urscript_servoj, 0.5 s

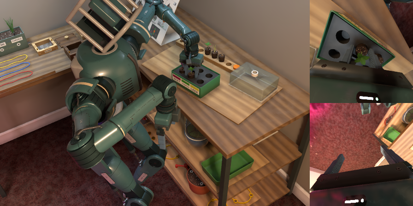R joints 125 60 -101 122 -64 98 -118, 344 -234 300, 0 0 -100, 0 100 0, 110. L joints 68 95 -84 133 -99 78 -60, 283 373 91, 0 0 -100, -99 15 0, 44. Torso joints 387. Base. Camera 617 -1012 1191, -27 69 -67, 95 31 -7
servoj([2.1903, 1.0518, -1.7549, 2.1378, -1.1225, 1.7090, -2.0529]) # right
rq_move(0) # right
servoj([1.1935, 1.6619, -1.4636, 2.3162, -1.7272, 1.3545, -1.0456]) # left
rq_move(154) # left
set_torso([0.387])
set_base([0.000, 0.000, 0.0000])

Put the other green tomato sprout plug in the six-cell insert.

servoj([2.1915, 1.0499, -1.7541, 2.1367, -1.1209, 1.7100, -2.0519]) # right
servoj([1.3930, 1.7449, -1.3949, 2.2629, -1.5445, 1.5541, -1.1395]) # left
rq_move(130) # left
set_base([0.000, 0.000, 0.0001])
